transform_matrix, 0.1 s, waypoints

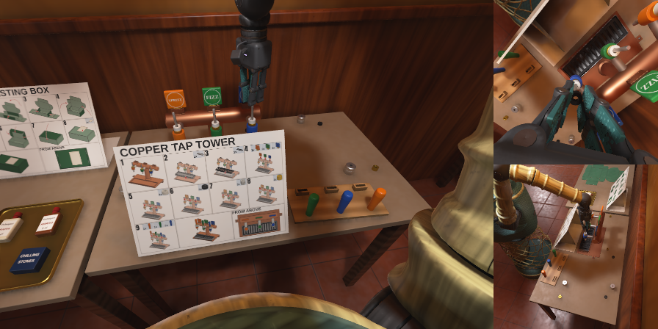R 669 -288 1019, 0 0 -100, 96 28 0, 18. Base. Camera 125 -33 1321, 66 -29 -69, -40 -92 0
matrix: -0.275 0.961 0.002 0.669 0.961 0.275 0.002 -0.288 0.001 0.003 -1.000 1.019; gripper: 0.018
base: 0.000 0.000 0.000

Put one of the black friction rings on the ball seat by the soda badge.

matrix: -0.277 0.961 0.002 0.669 0.961 0.277 0.002 -0.289 0.001 0.003 -1.000 1.004; gripper: 0.000
